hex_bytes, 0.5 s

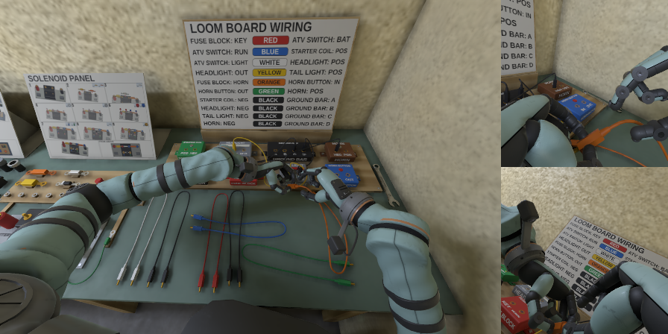R 115 381 283, -46 74 49, -17 -61 77, 13, tips 13 22 104, 13 57 105, 5 37 63. L 102 429 307, 67 52 -53, -62 0 -78, 2, tips 15 -29 90, 16 -47 91, 5 -39 52. Base. Head 14 43. Camera 545, -2 74 67, 100 2 0

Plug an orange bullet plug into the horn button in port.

7C57DF8E6800800800D8A8008008008008008008008008008037FD7FD934899833FE7800800800800800800800800800800800800800800
